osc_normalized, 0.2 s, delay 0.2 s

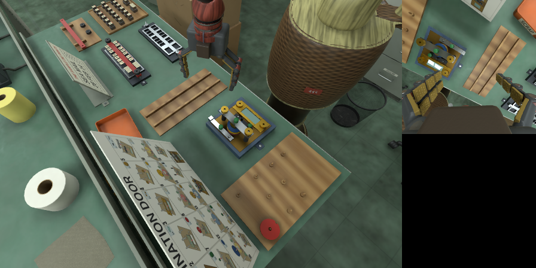R 393 -359 162, 0 0 -100, 0 -100 0, 132. Base. Camera 806 -233 635, -43 -18 -88, -30 95 -4

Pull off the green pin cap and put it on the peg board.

[-0.002, 0.004, 0.002, 0.000, 0.000, 0.000, -1.00, 0.007, -0.027, 0.025]
